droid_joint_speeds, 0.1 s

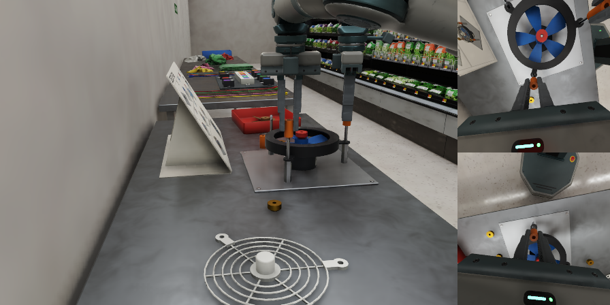R joints 117 24 -103 121 -70 77 89, 459 -56 959, 0 0 -100, -5 100 0, 20. L joints 110 28 -100 101 -73 86 -9, 588 109 968, 0 0 -100, -98 -18 0, 20. Torso joints 593. Camera 469 959 1189, 29 -90 -32, -96 -29 -3

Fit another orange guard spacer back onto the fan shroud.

[-0.16, 0.08, 0.22, 0.02, -0.08, 0.20, -1.47, 1.00, -0.03, 0.01, -0.01, 0.01, -0.03, -0.02, 0.00, 1.00, 0.000]
